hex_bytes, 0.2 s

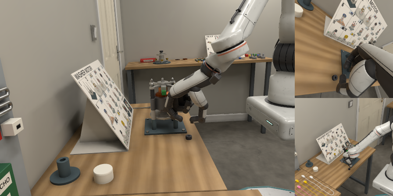R 118 300 744, 7 98 16, -88 -1 47, 11, tips 24 43 153, 25 88 154, 9 62 103, -14 57 92, -30 56 83. Base. Camera 1165, -2 27 96, 100 6 0

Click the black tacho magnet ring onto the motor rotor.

7F87EC8DA81D80084CE117F97CC81A7F084181D7FA7FD81A8077FF81B7FB7FC811800800800
